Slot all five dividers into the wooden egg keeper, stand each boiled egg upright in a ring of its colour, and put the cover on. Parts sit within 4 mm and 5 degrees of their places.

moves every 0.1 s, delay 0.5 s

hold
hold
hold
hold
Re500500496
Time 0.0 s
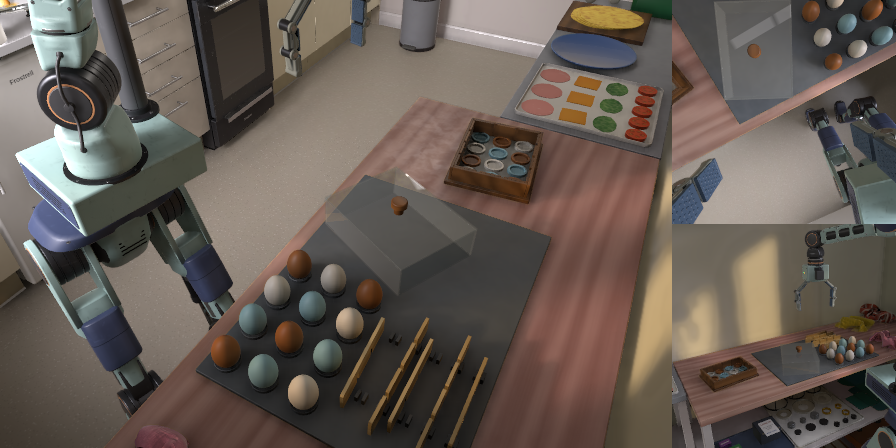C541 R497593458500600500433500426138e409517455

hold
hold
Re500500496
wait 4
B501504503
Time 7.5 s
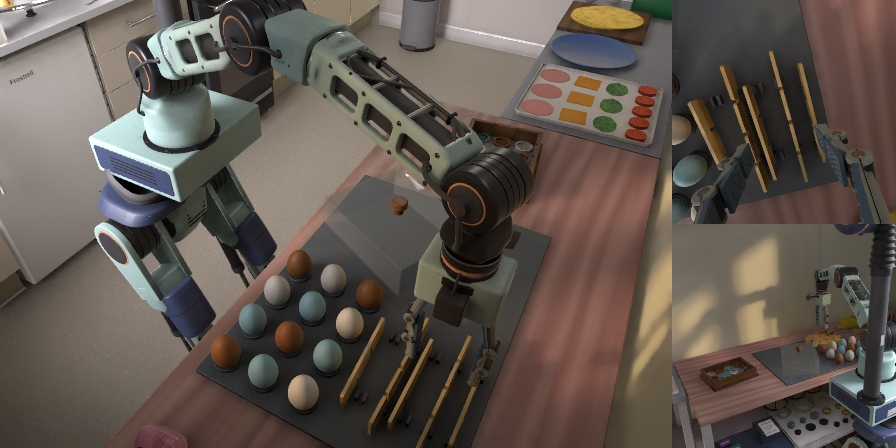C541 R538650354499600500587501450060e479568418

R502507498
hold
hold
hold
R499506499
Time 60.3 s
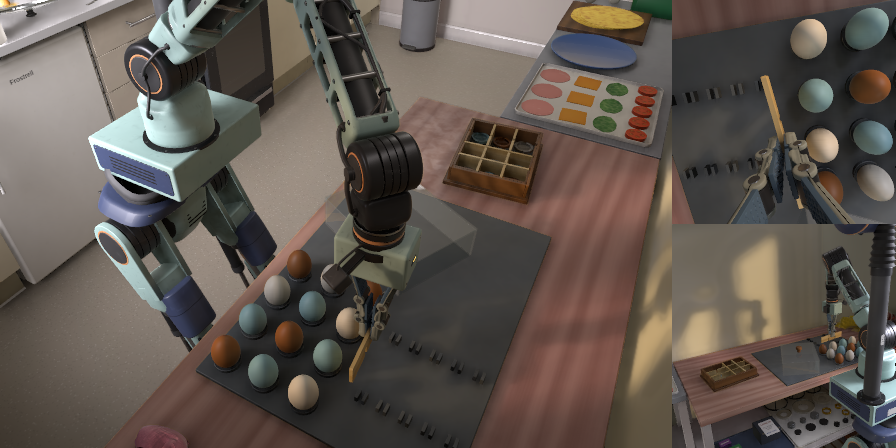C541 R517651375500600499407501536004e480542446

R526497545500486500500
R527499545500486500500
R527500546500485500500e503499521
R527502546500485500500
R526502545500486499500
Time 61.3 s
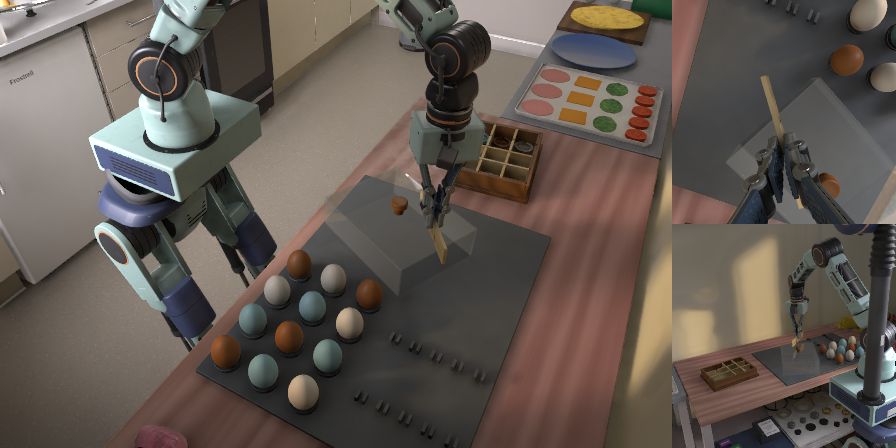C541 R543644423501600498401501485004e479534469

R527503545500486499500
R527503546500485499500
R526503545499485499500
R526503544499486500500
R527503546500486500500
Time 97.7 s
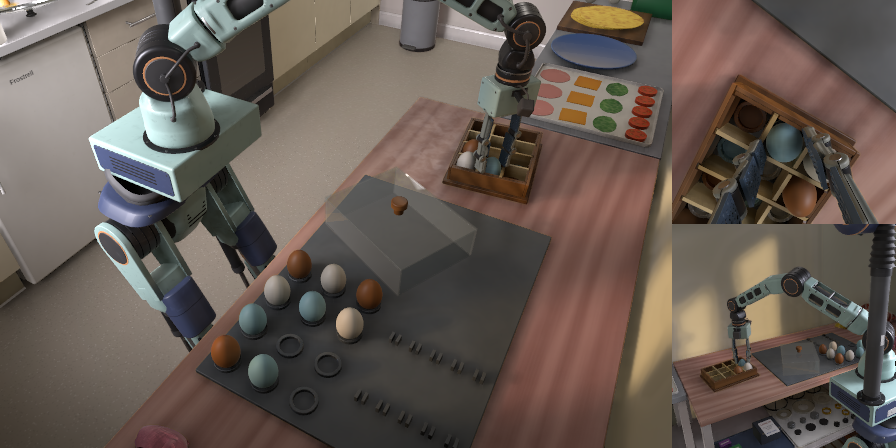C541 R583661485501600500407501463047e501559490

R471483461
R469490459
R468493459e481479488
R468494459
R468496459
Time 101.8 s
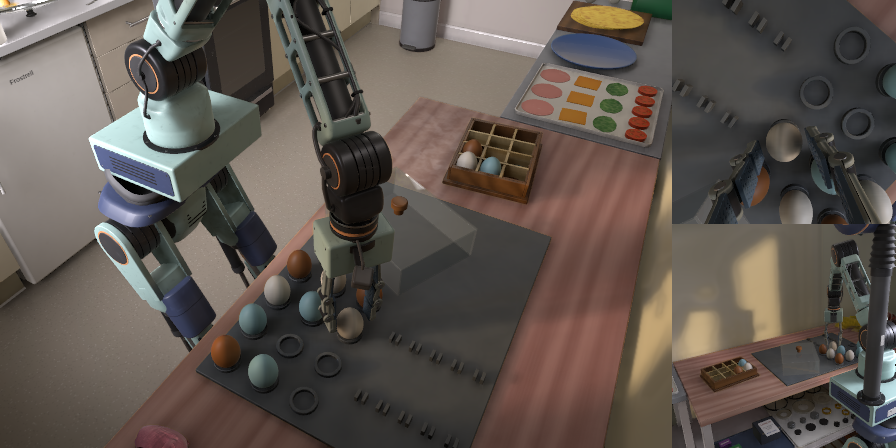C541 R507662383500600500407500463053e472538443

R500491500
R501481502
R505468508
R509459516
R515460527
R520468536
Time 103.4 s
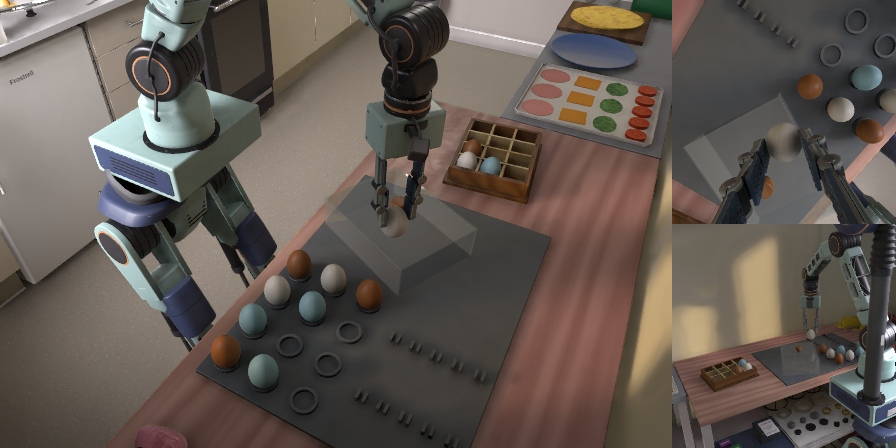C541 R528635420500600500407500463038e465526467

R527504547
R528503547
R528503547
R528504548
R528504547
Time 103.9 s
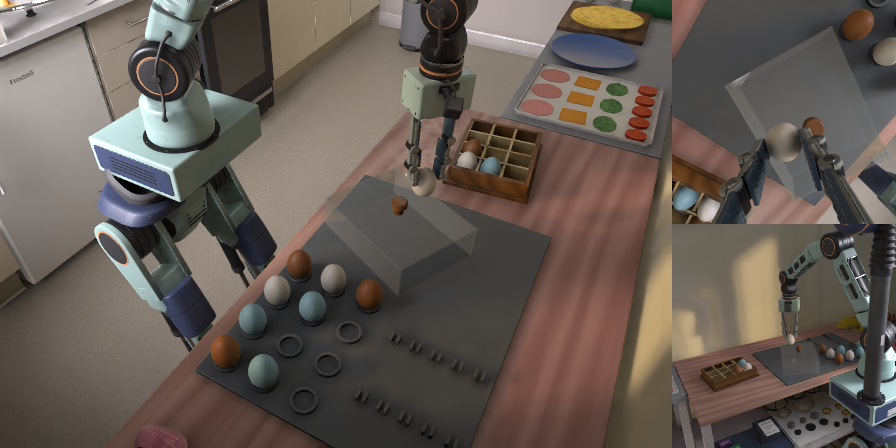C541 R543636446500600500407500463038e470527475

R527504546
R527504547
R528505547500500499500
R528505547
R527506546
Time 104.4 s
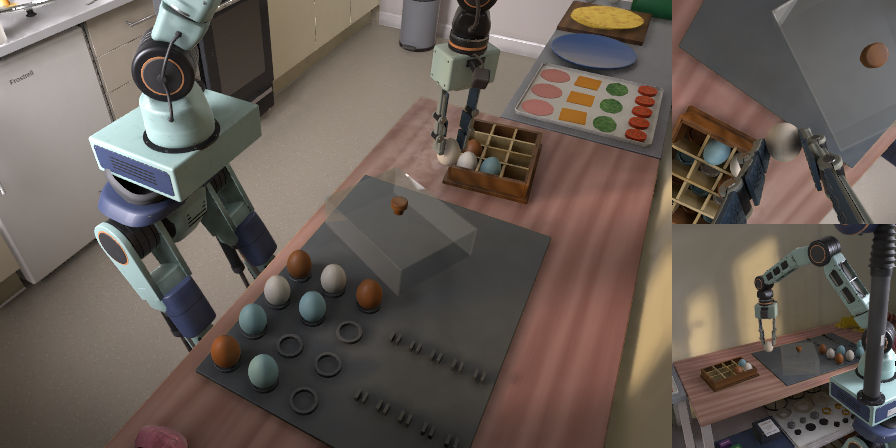C541 R558638472500600500407500463038e478533484

R527507545
R525508543
R518509532
R511508518
R506504508
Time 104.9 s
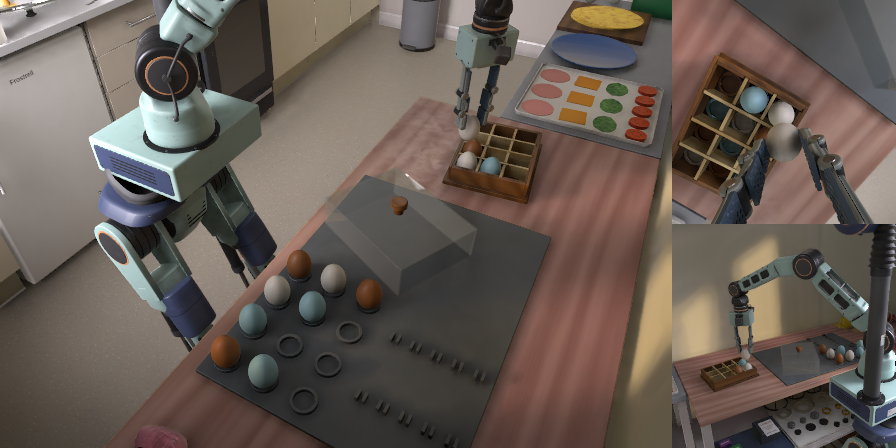C541 R572641496500600500407500463038e487542492

R502501502
hold
hold
R500511499
R499522500
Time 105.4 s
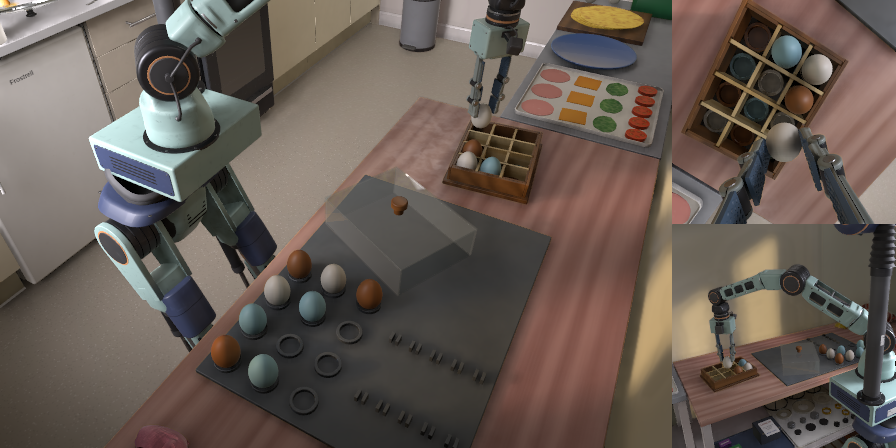C541 R581645513500600500407500463038e496555500

R500526500
R500524500
R500520500
R500517501
R500511501
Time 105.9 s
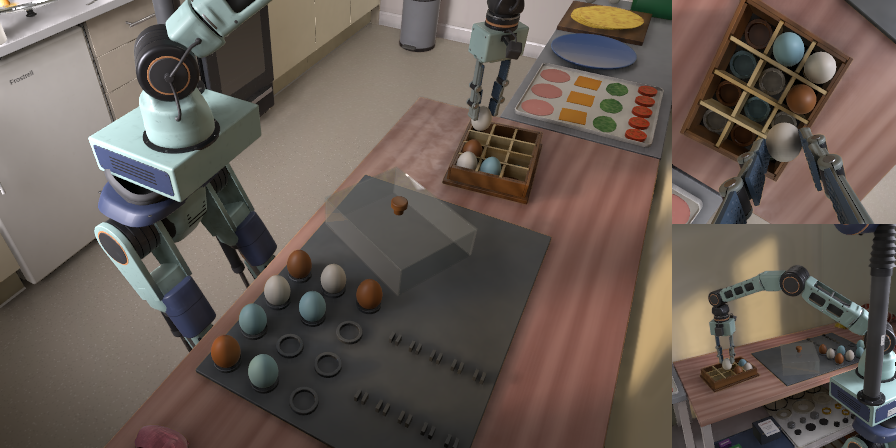C541 R581649513500600500407500463038e497556501

R499507500
hold
hold
hold
R501501500500500500508
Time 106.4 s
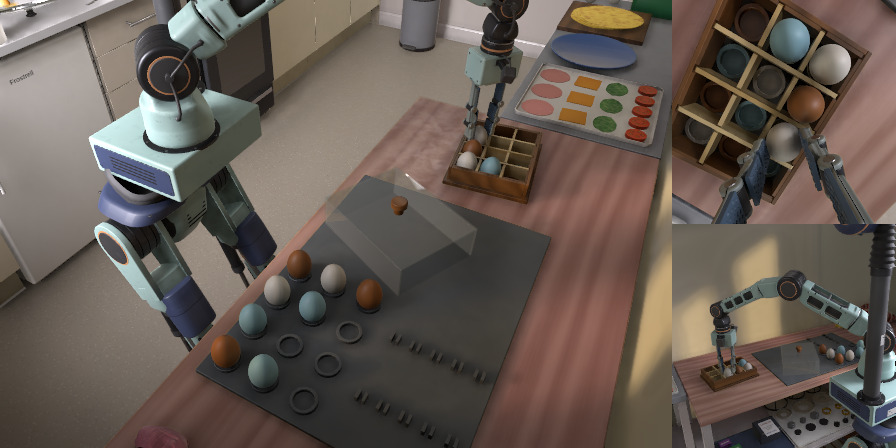C541 R581660514500600500407500463038e499560501

hold
hold
hold
R499498500
R499491499
R497483497500500500506
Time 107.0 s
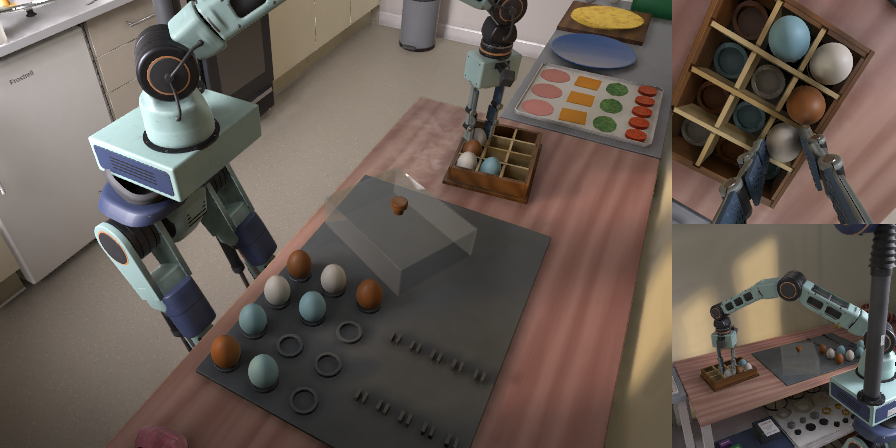C541 R581661514500600500407501463041e499561501

R488478484e487479496
R477477469
R469481461
R467486457500500501500
R466491458
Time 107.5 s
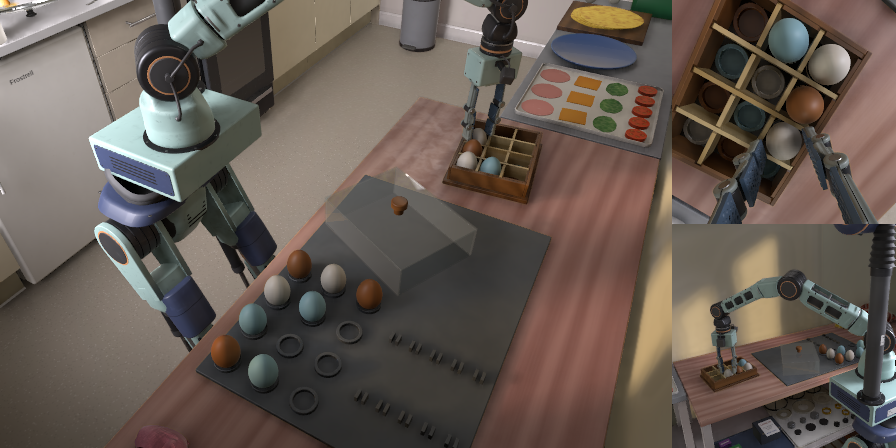C541 R581659513501600500407501463047e499560501

R466493456
R466494456
R466494456
R466495456
R466495457
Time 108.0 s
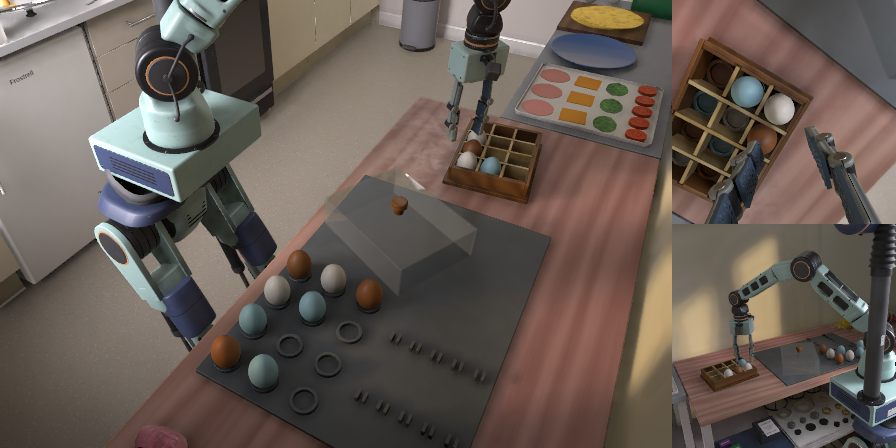C541 R567649495501600501407501463052e488544495

R466495457
R466495456
R465495456
R466496457
R466497457
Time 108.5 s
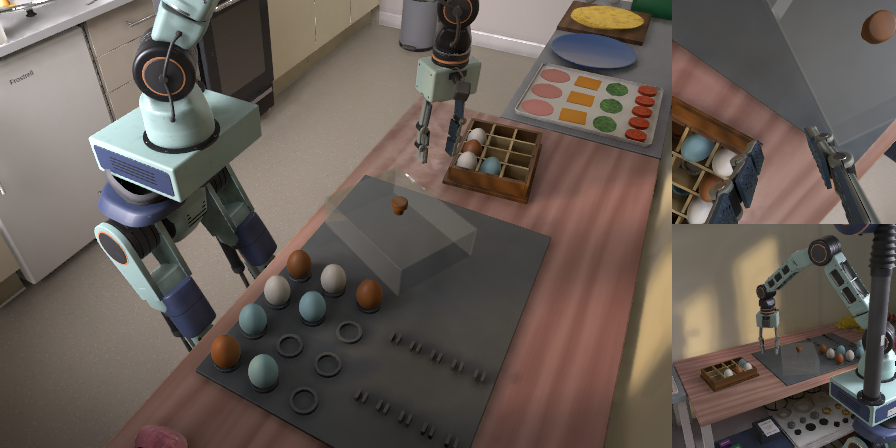C541 R549646470501600501407501463052e475531484

R466498456
R466498456
R466500457
R467503457
R467506457
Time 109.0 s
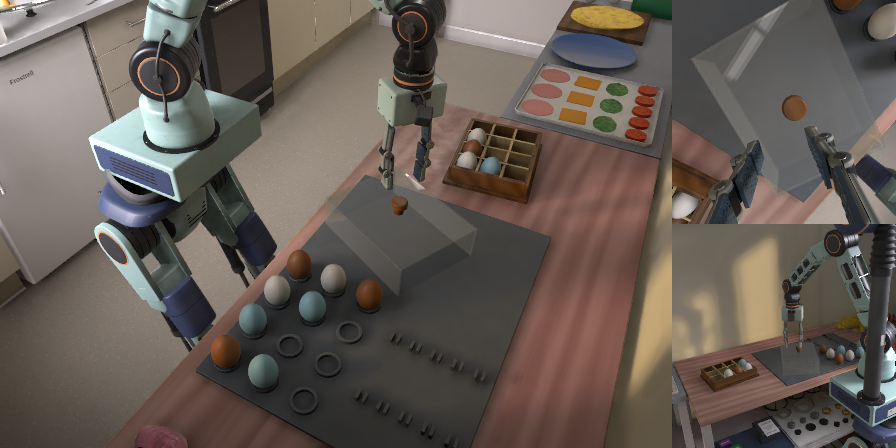C541 R528643444501600501407501463052e462524474

R468512459
R471517464
R481519475
R491517488
R498510497
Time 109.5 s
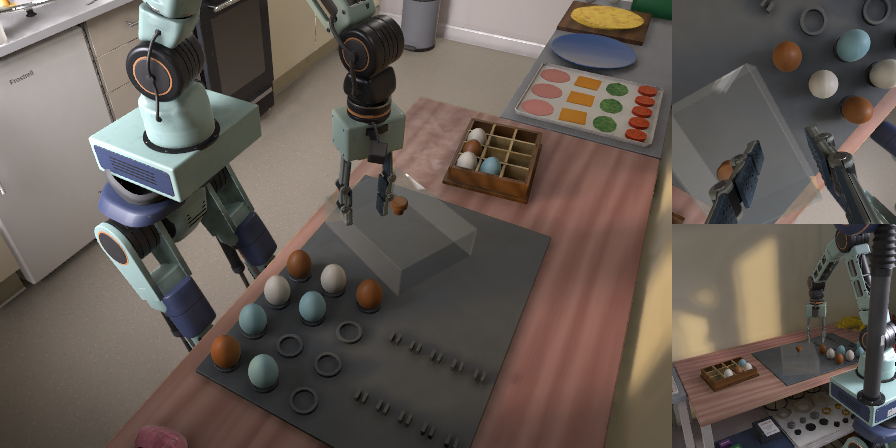C541 R511644422501600501407501463052e457522468

hold
hold
hold
R500500500
hold
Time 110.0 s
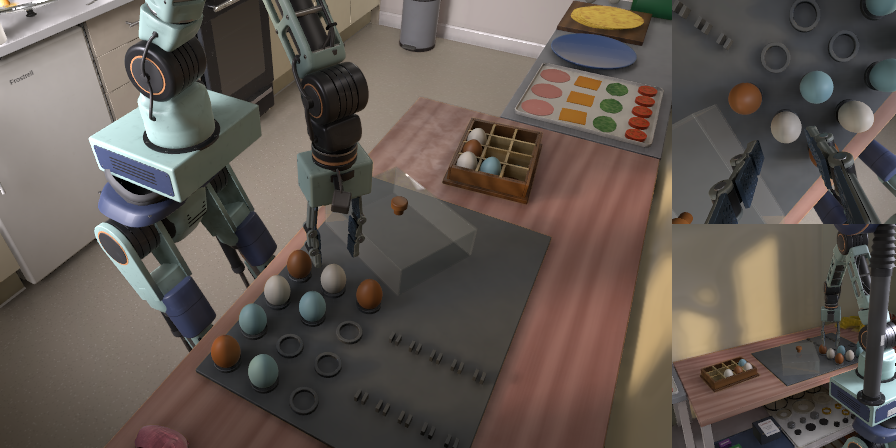C541 R501652408500600501407500463052e459524460

R499504498
R499512496
R499517496
R499517498
R499513500
R500509500
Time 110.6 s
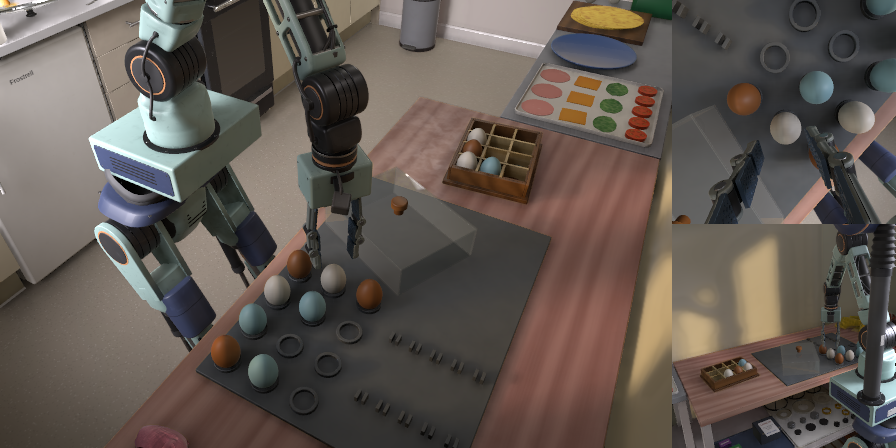C541 R501653408500600500407500463052e460525460

R501505500
hold
R500500500
R500500500500500500484
hold
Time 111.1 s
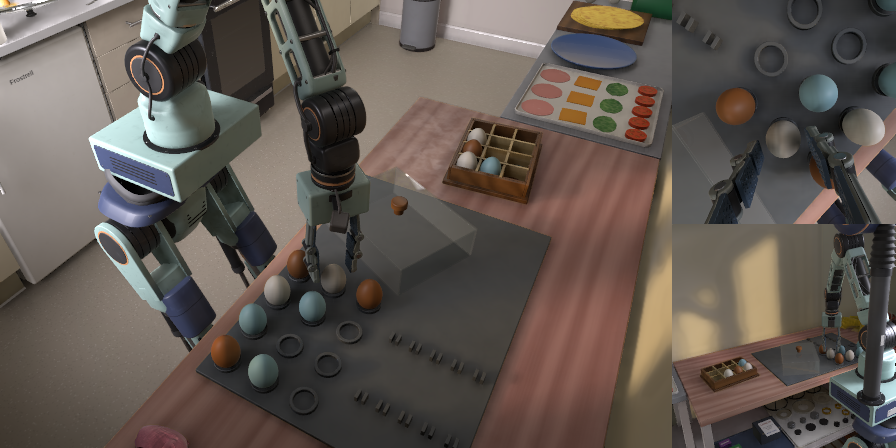C541 R500661407500600500407500463052e464528456

hold
hold
hold
hold
R500492500
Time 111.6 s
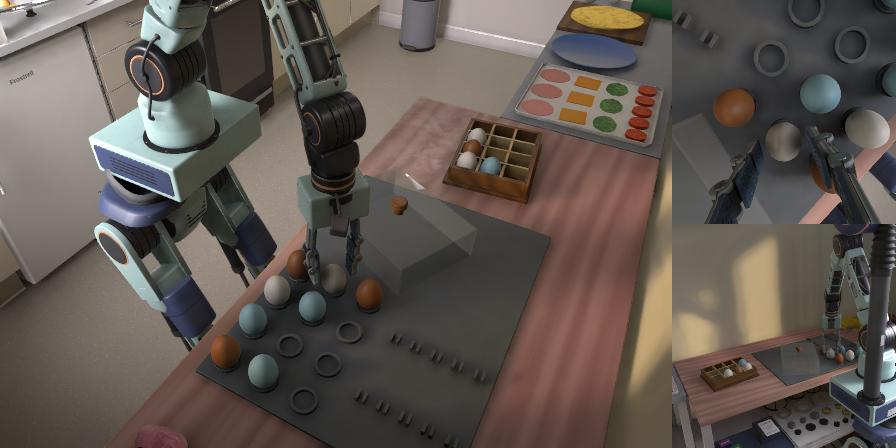C541 R500661407500600500407500463050e464528456

R501483501
R505470505
R510461510
R518461519
R525466526
R531474530
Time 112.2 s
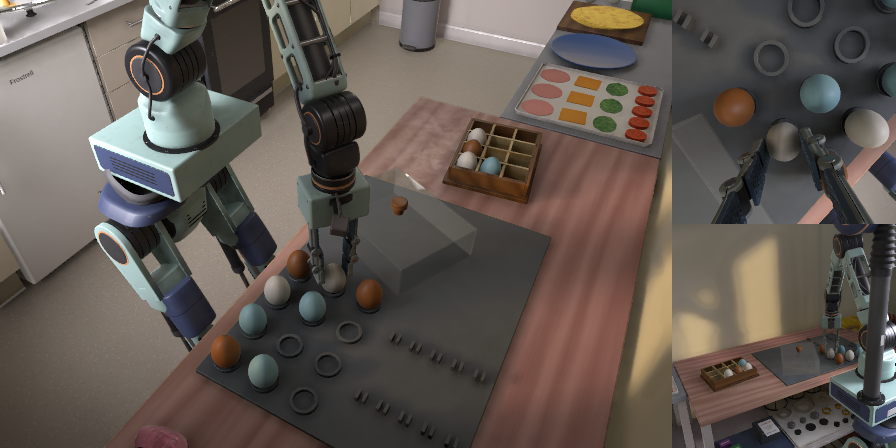C541 R500659407500600500407500463038e463527457

R534480533
R535486535
R536490536e511502513
R536494536
R536496536
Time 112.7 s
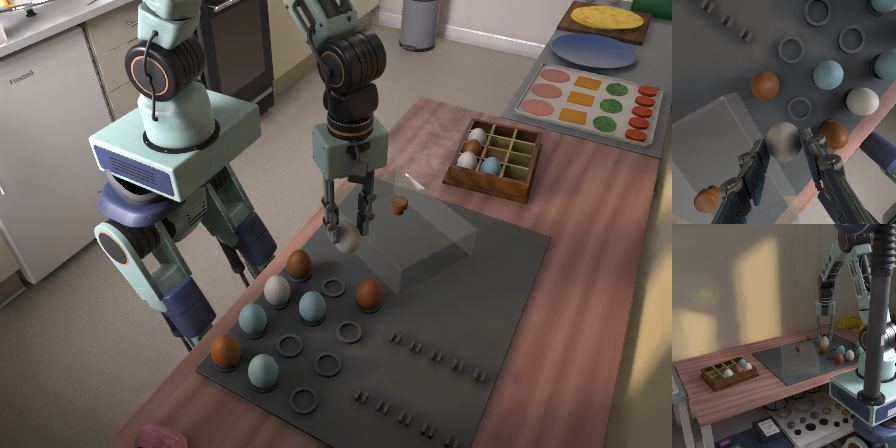C541 R508642415500600500407500463038e456522465

R536497536
R536498537
R537500537
R537501537
R537502537
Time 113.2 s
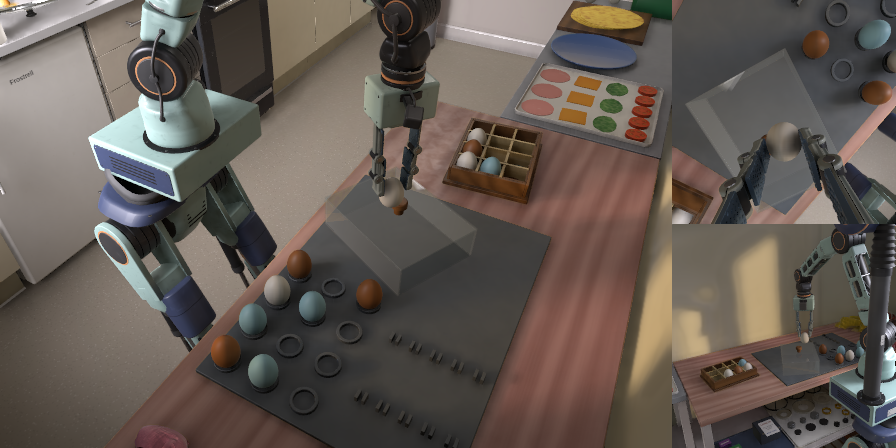C541 R527634434500600500407500463038e460523472

R537502537
R536503536
R536504536
R536505536
R537506537
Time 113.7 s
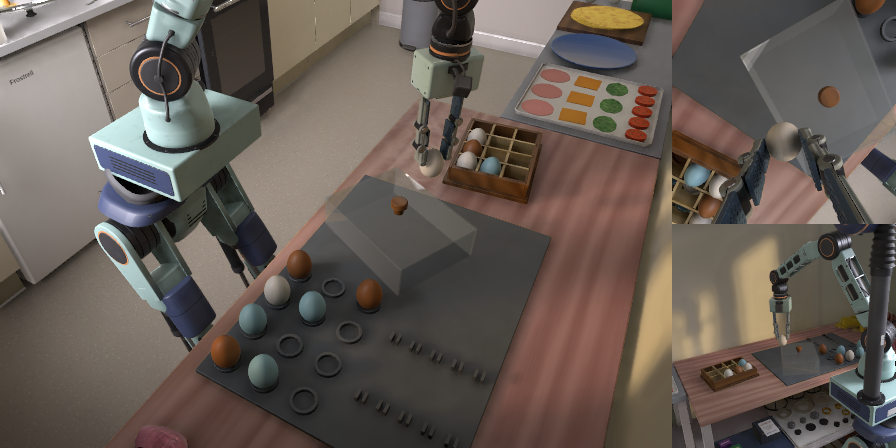C541 R547634454499600500407499463038e470528478

R536507536
R535509535
R534512534
R531516531
R521517521
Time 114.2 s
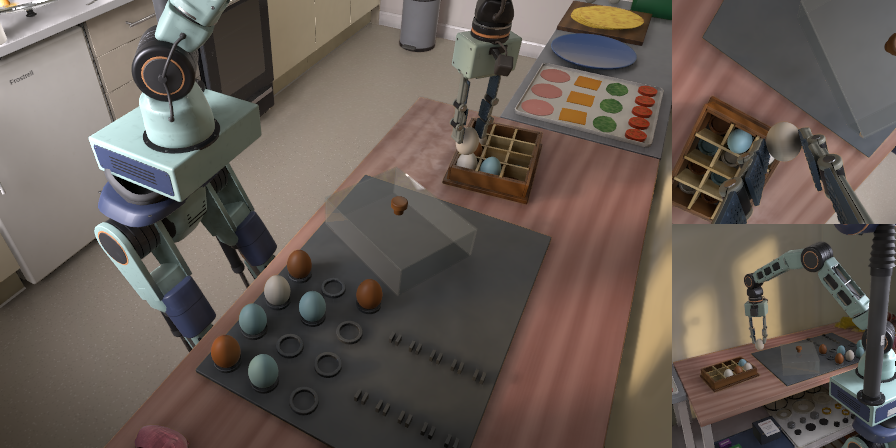C541 R569636477499600500407499463038e487541486

R510514510
R504507503
hold
hold
hold
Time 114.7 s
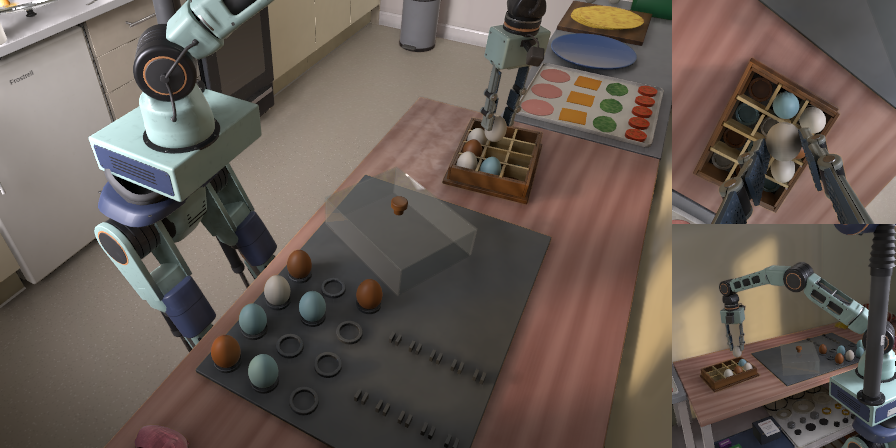C541 R586643496499600500407499463038e501559492

R500511500
R500522500
R501526500
R501523500500500499500
R500520500
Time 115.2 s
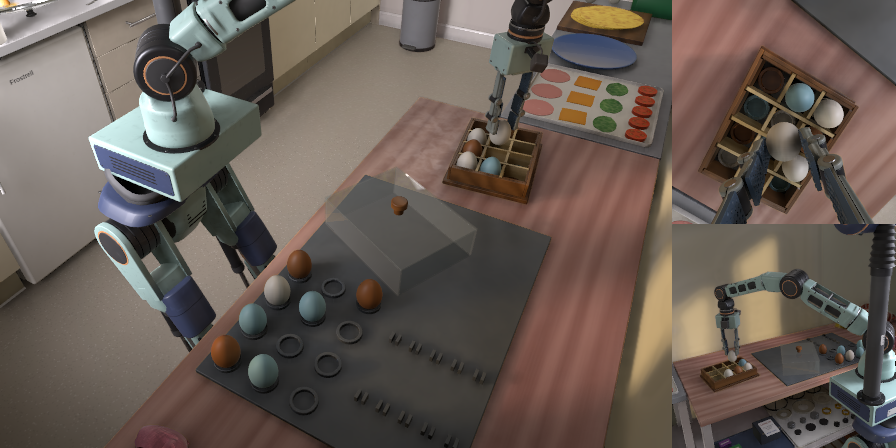C541 R588645497500600500407500463038e502561493

R499517500
R500511500
R500506500
hold
R500501500
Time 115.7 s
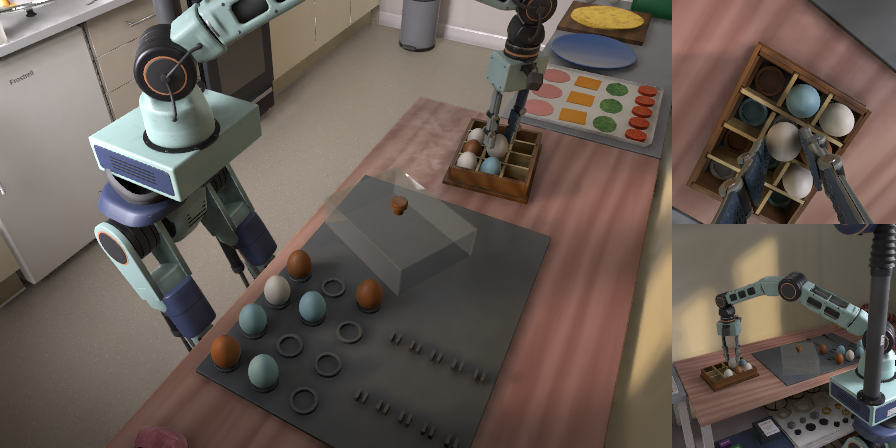C541 R588657497500600501407500463038e503564493

hold
hold
R500501500500500500508
hold
hold
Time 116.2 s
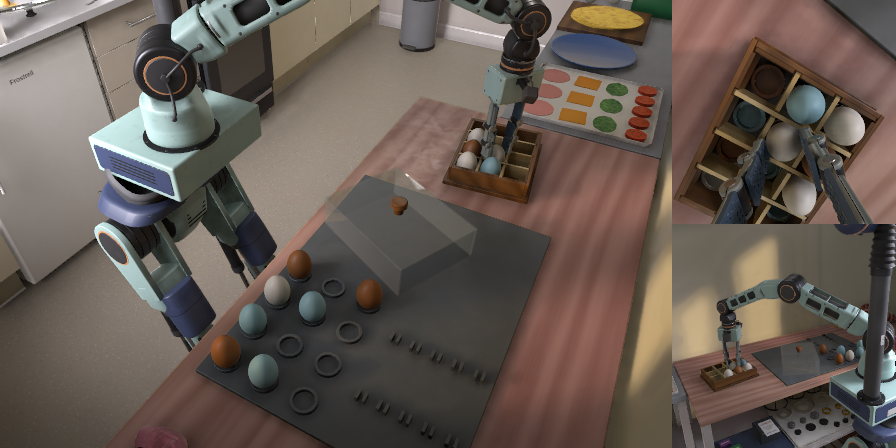C541 R588661497500600501407501463038e504565493

hold
R500495500
R500487500
R495477494
R487468484
R478468474500500501506
R471475466e477466490
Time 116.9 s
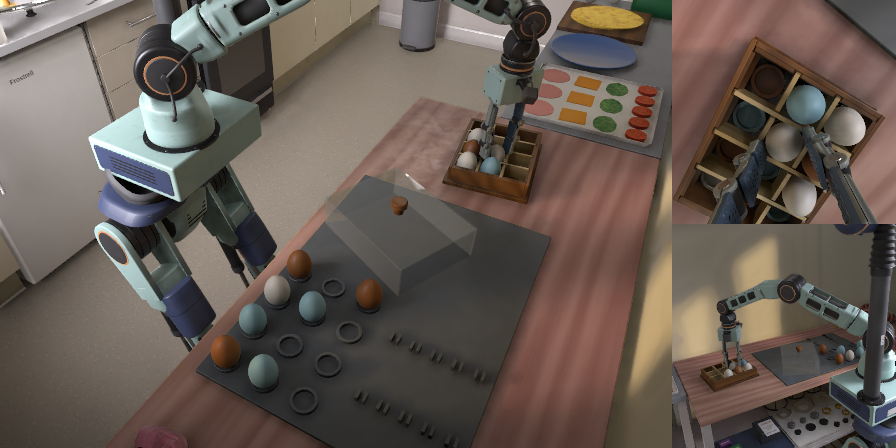C541 R588661497500600501407501463046e504565493

R466484461
R465489460
R465492459
R465495459
R465497459
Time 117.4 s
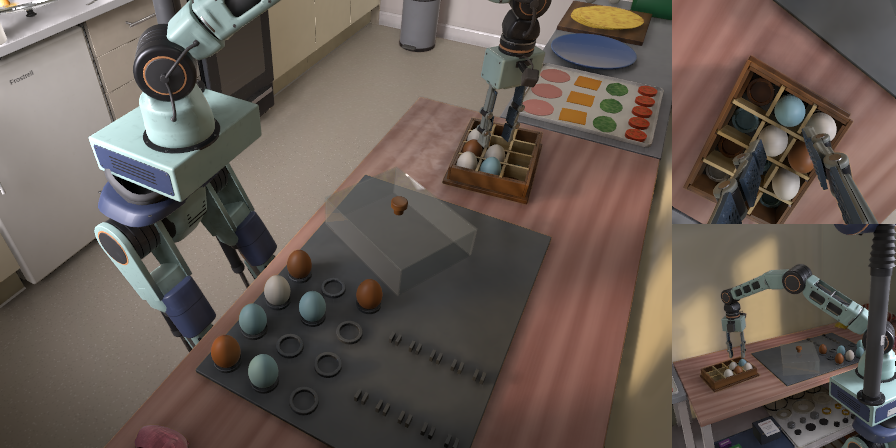C541 R581647489500600500407501463052e495550489

R465499459
R465500459
R464500458
R464501458
R465502459
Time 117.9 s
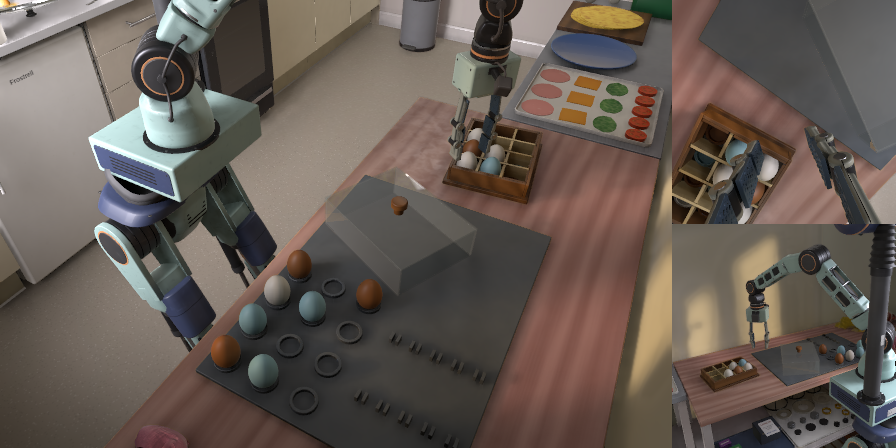C541 R564643468501600501407501463052e484538483

R465502460
R465501458
R465501459
R465502459
R465502459
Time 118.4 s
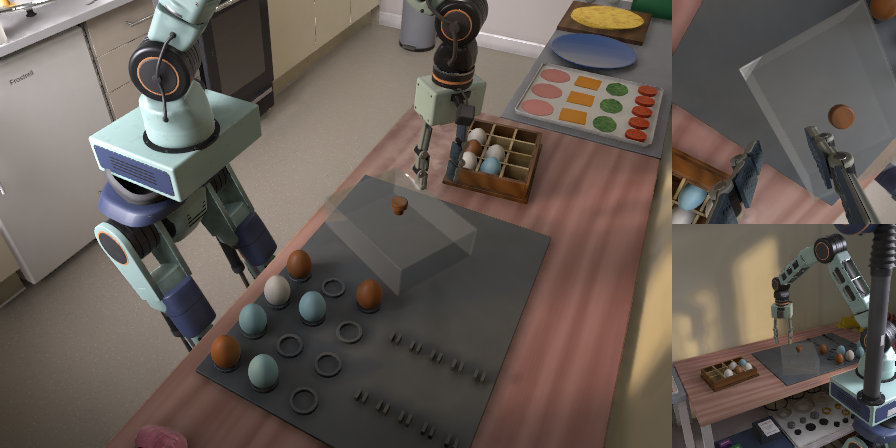C541 R545642445501600501407501463052e473530474

R465502459
R464502459
R465502459
R465502459
R465503459
